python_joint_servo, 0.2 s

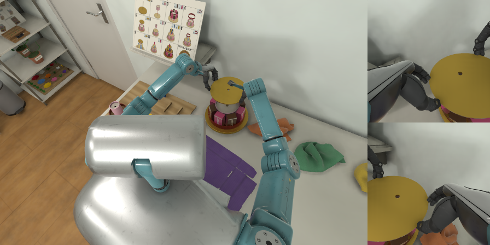R joints 67 0 -48 66 25 -76 58, 636 28 223, 1 30 -95, 99 -10 -2, 57, tips 14 12 124, 20 84 125, 4 83 125. L joints 58 27 -33 81 41 -75 37, 638 201 222, 1 -31 -95, -100 -8 2, 55, tips 14 -12 124, 20 -82 125, 4 -83 125. Torso joints 340. Base. Camera -5 -166 990, 41 39 -83, 55 -83 -12
right.servo_j([1.173, -0.007, -0.845, 1.153, 0.432, -1.320, 1.012])
right.gripper.move(0.057)
right.move_thumb(0.014, 0.012, 0.124)
right.move_index(0.020, 0.084, 0.125)
right.move_middle(0.004, 0.083, 0.125)
left.servo_j([1.005, 0.476, -0.575, 1.413, 0.724, -1.313, 0.643])
left.gripper.move(0.055)
left.move_thumb(0.014, -0.012, 0.124)
left.move_index(0.020, -0.082, 0.125)
left.move_middle(0.004, -0.083, 0.125)
torso.move(0.340)
base.move(0.000, 0.000, 0.000)

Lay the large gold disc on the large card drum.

right.servo_j([1.170, -0.010, -0.847, 1.149, 0.432, -1.311, 1.010])
right.gripper.move(0.056)
right.move_thumb(0.015, 0.012, 0.124)
right.move_index(0.021, 0.082, 0.125)
right.move_middle(0.004, 0.082, 0.125)
left.servo_j([1.002, 0.472, -0.576, 1.409, 0.724, -1.305, 0.641])
left.gripper.move(0.056)
left.move_thumb(0.015, -0.012, 0.124)
left.move_index(0.021, -0.081, 0.125)
